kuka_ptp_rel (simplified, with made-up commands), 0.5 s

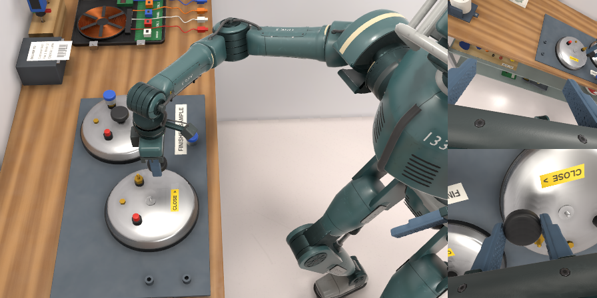R joints 72 46 -64 82 -104 102 -123, 528 -296 107, -1 0 -100, 41 91 0, 44. L joints 17 105 36 126 -60 74 35, 346 261 435, 66 -34 -67, -32 -93 17, 110. Torso joints 329. Base. Camera 710 434 1123, -26 -55 -80, -90 43 0

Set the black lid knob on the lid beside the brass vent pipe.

R: PTP_REL {A1 3.84, A2 -10.23, A3 -3.29, A4 -11.04, A5 -1.24, A6 -1.36, A7 -23.04}
R: GRIP(33.4)
L: PTP_REL {A1 0.00, A2 0.11, A3 0.05, A4 0.03, A5 0.06, A6 -0.04, A7 0.06}
